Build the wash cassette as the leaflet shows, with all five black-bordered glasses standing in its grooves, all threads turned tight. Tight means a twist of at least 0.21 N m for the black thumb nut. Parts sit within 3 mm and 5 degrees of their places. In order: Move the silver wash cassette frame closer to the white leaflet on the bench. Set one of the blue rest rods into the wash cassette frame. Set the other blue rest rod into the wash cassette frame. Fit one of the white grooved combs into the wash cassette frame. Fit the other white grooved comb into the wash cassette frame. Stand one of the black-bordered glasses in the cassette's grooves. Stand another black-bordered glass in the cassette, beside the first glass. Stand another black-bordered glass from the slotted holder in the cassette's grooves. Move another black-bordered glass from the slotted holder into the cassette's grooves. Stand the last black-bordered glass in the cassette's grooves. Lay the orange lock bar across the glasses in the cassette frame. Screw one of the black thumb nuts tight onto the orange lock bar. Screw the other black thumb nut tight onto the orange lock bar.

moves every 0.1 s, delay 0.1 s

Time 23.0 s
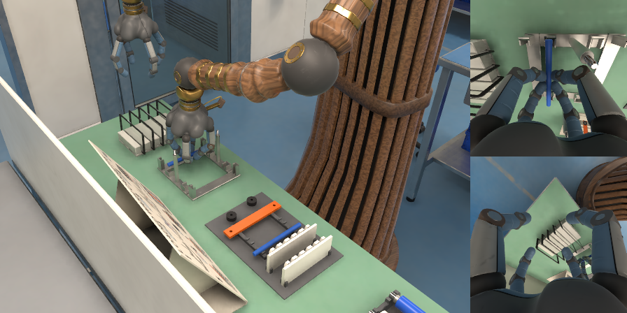C537 R422681608500600500564500423099t500441679i559500679m500559679r441500679e492621684 L464717539493599508599507490015t500519677i517499676m502483676r483501676e535607463

hold
hold
L500502498501500499500
L499506498502500498500
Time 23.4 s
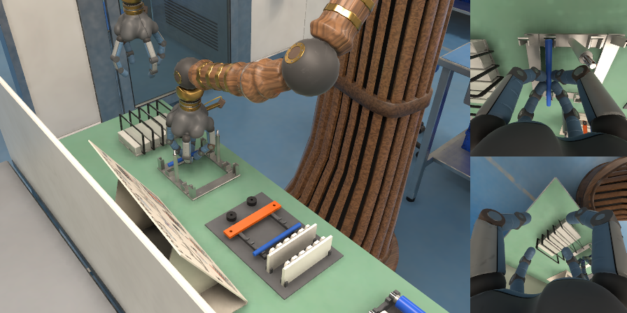C537 R422681608500600500564500423099t500441679i559500679m500559679r441500679e492621684 L464717538493599508599507490015t500519676i517499676m501483676r483501676e535607463

L499510498
L501511499t501490494i487510492r513491492
L502510500t501490494m491512492
L502507500
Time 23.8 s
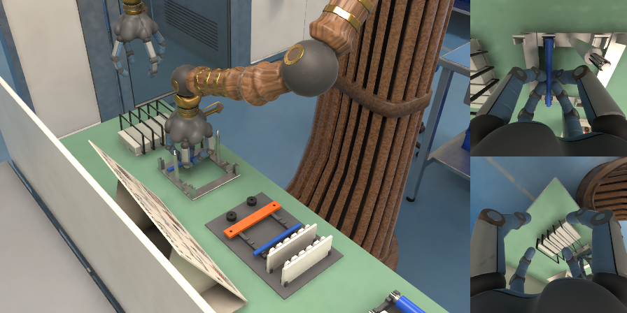C537 R422681608500600500564500423099t500441679i559500679m500559679r441500679e492621684 L463721538495599510599506490015t500519676i517499676m501483676r483501676e535608465

L501504500
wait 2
L501500499t501493496i490508494m496509495r510496495
Lt500497499i497503499m498503499r503498499
Lt500501500i501500500m500499500r499500500
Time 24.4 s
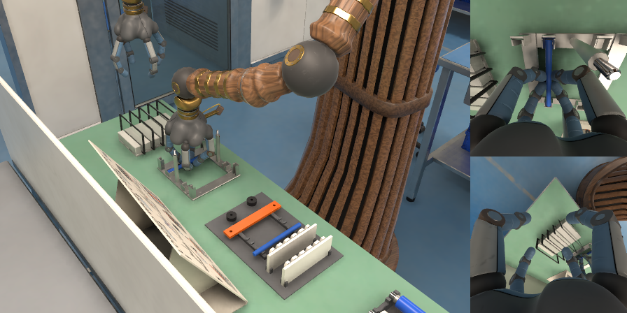C537 R422681608500600500564500423099t500441679i559500679m500559679r441500679e492621684 L463723538495599510599506490016t500519676i517499676m502483676r483502676e535609466

Lt500501500i501500500
Lt500502500i501501500m499498500r498499500
Lt500502500i502501500m499498500r497499500
Lt500504500i504501500m498495500r495499500
Lt500504500i504501500r495499500
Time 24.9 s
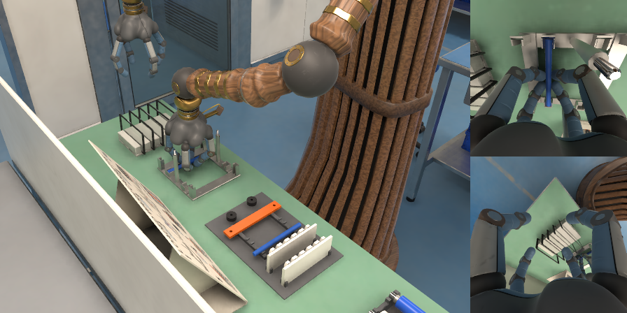C537 R422681608500600500564500423099t500441679i559500679m500559679r441500679e492621684 L463723538495599510599506490021t500521677i519498676m502481676r480502676e535609466

Lt500502500m499497500r497500500
L501497500t500502501i504501501m500496501r497500501
L501491500t500503501i505501502m500496502r496499502e496495497
L502484499t500502502i503501503m499497503r497499503e496492494
